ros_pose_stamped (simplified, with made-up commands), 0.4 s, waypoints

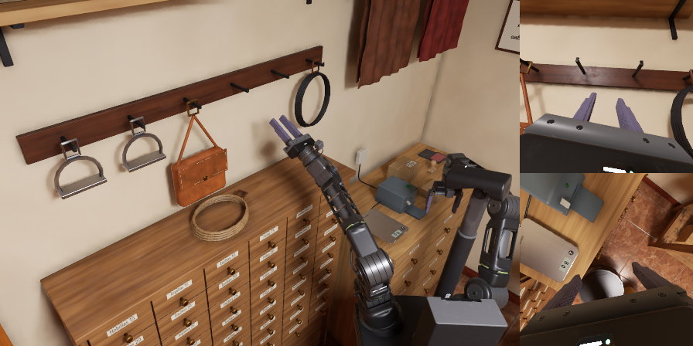R 549 -198 1068, 0 0 -100, 0 -100 0, 110. L 360 549 1592, 58 64 50, 79 -60 -13, 44. Camera -914 543 2225, 83 5 -56, 5 -100 0
right_pose: {position: {x: 0.5488, y: -0.1980, z: 1.0679}, orientation: {x: 1.000, y: 0.000, z: 0.000, w: 0.000}}
right_gripper: {position: 0.1100}
left_pose: {position: {x: 0.3605, y: 0.5495, z: 1.5919}, orientation: {x: -0.469, y: -0.169, z: -0.763, w: 0.412}}
left_gripper: {position: 0.0443}

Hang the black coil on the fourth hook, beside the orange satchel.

right_pose: {position: {x: 0.5488, y: -0.1982, z: 1.0678}, orientation: {x: 1.000, y: 0.000, z: 0.000, w: 0.000}}
left_pose: {position: {x: 0.4611, y: 0.4442, z: 1.5938}, orientation: {x: -0.514, y: -0.002, z: -0.716, w: 0.473}}
